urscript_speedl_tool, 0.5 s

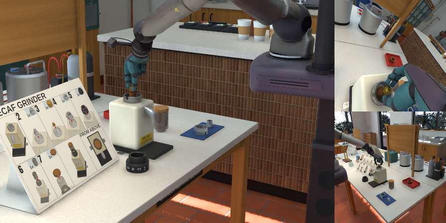R -116 453 1727, 0 100 1, -31 -1 95, 27, tips 15 25 124, 24 67 125, 6 67 125, -10 42 58, -22 41 53. Base. Camera 675, 0 30 95, 100 -1 0

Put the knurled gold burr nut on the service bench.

speedl(in_tool([0.000, 0.002, -0.001, 0.00, 0.00, 0.35]), a=5)
rq_move(177)
set_thumb([0.000, 0.000, 0.000])
set_index([0.000, 0.000, 0.000])
set_middle([0.000, 0.000, 0.000])
set_ring([0.000, -0.001, 0.009])
set_little([0.000, -0.001, 0.007])
set_base([0.000, 0.000, 0.000])
